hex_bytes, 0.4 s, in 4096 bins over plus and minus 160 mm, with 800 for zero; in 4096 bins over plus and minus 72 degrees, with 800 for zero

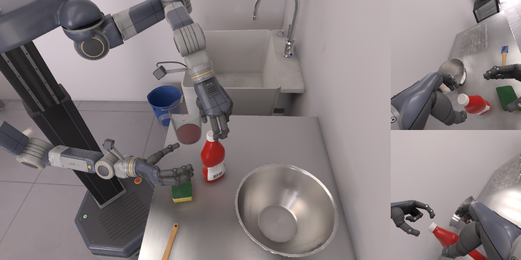R -91 618 444, 90 -8 42, 41 -12 -90, 84, tips 15 -2 124, 20 96 126, 4 97 125, -12 97 121, -28 97 106. L 0 542 486, 0 100 0, -48 0 88, 58, tips 15 -10 125, 24 -83 125, 6 -84 126, -10 -40 66, -21 -39 60. Camera 793, -6 75 66, 100 8 0

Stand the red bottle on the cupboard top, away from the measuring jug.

8008008008008008001E78008008008008008008008008008008008008008008008157D98F78008008008D88007A28007FD8757F67FF87D801800800800800800800
